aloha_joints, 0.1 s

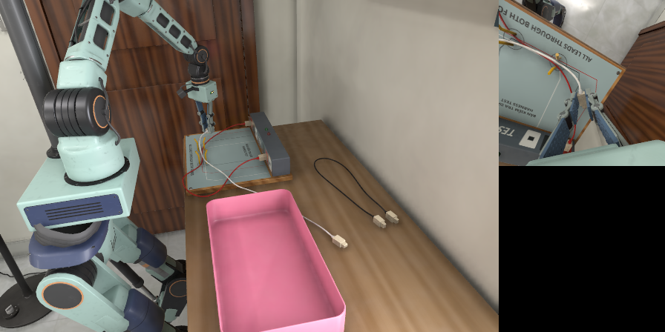R joints -77 45 -26 97 32 40 -9, 313 469 73, 2 10 -100, -69 72 6, 17. Torso joints 355. Base. Camera 293 -805 621, 11 86 -50, 98 -17 -7
[-1.336, 0.789, -0.450, 1.690, 0.559, 0.697, -0.164, 0.12, 0.355, 0.000, 0.000, 0.000]

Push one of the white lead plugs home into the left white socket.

[-1.334, 0.864, -0.565, 1.591, 0.580, 0.841, 0.150, 0.06, 0.355, 0.000, 0.000, 0.000]
